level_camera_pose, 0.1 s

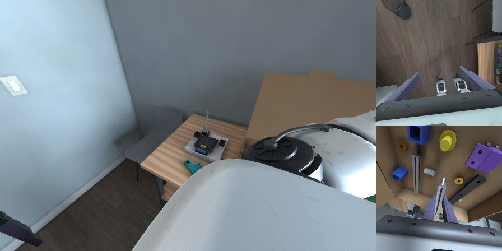R 406 496 374, -50 81 31, -35 15 -93, 19. L -402 398 32, 0 100 0, 50 0 87, 128. Base. Head -60 34. Camera 590, 0 57 82, 100 0 0
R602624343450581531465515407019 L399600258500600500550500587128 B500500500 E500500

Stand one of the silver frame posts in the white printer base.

R598613347447579532485529405009 E501500
